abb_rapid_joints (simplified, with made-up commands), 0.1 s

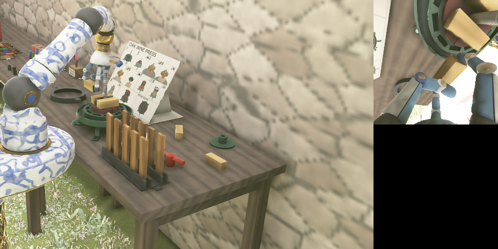R joints -13 50 43 71 -26 76 -126, 481 337 149, -15 1 -99, -99 0 15, 77, tips 0 29 102, 48 28 147, -47 28 147. Torso joints 537. Base. Camera -350 -1331 764, 58 72 -39, 80 -60 8
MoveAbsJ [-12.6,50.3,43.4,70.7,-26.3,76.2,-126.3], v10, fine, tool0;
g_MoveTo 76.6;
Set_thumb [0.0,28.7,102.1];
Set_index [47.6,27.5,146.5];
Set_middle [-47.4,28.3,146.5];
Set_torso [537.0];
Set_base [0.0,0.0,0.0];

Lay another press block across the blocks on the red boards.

MoveAbsJ [-7.9,50.1,43.1,67.2,-26.6,80.0,-132.6], v400, fine, tool0;
g_MoveTo 61.6;
Set_thumb [0.0,28.6,102.1];
Set_index [21.9,24.0,143.9];
Set_middle [-21.7,24.8,143.9];
Set_base [0.0,0.1,0.0];
